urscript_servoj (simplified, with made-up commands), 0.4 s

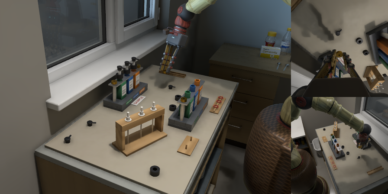R joints -3 19 23 85 26 52 82, 652 131 141, 4 35 -94, -100 9 -1, 23. Torso joints 165. Base. Camera -242 1075 655, 66 -59 -47, -66 -75 3
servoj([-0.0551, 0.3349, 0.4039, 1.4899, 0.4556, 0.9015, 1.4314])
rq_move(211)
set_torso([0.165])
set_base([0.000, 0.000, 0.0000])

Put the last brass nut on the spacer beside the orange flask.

servoj([-0.0123, 0.0527, 0.4285, 1.7468, 0.4373, 0.9453, 1.3715])
rq_move(227)
